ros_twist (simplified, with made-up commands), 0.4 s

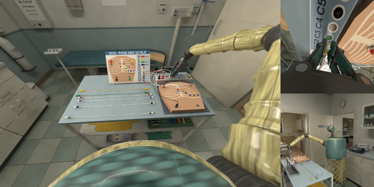R 834 -426 919, 0 38 -92, -100 8 3, 14. Base. Head -8 47. Camera 130 -12 1456, 68 -9 -73, -14 -99 0

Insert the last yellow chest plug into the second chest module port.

twist: {linear: {x: -0.001, y: 0.001, z: -0.017}, angular: {x: 0.00, y: 0.00, z: 0.00}}
gripper: {position: 0.000}
cmd_vel: {linear: {x: 0.000, y: 0.000}, angular: {z: 0.000}}
head: {pan: 0.00, tilt: 0.00}
